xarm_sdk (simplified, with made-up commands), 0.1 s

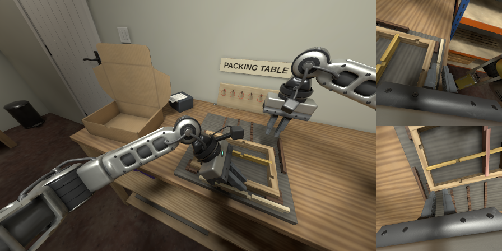R 377 -360 140, 0 0 -100, 60 80 0, 16. L 263 -193 85, -43 -62 -65, -83 56 0, 14. Base. Camera 124 -18 412, 77 -17 -61, -21 -98 0
right.set_servo_cartesian([376.9, -360.4, 139.5, 179.9, 0.0, 143.3])
right.set_gripper_position(123)
left.set_servo_cartesian([263.5, -193.4, 84.6, 180.0, -49.1, -124.3])
left.set_gripper_position(107)
base.move(0.0, 0.0, 0.0)

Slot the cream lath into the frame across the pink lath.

right.set_servo_cartesian([377.0, -360.1, 139.4, 179.9, 0.0, 143.4])
right.set_gripper_position(119)
left.set_servo_cartesian([266.1, -190.9, 83.6, 179.9, -49.1, -124.3])
base.move(-0.2, 0.0, 0.0)
